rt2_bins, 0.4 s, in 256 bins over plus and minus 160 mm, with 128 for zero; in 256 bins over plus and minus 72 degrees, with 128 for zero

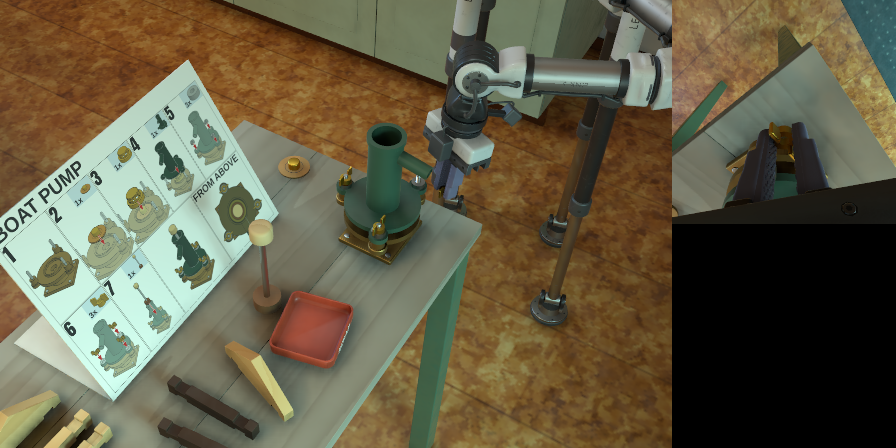R 592 -100 839, 9 -8 -99, 66 76 0, 16. Camera 1557 1 1787, -65 -19 -74, -29 96 0

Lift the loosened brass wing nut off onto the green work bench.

0 128 129 84 128 128 128 255
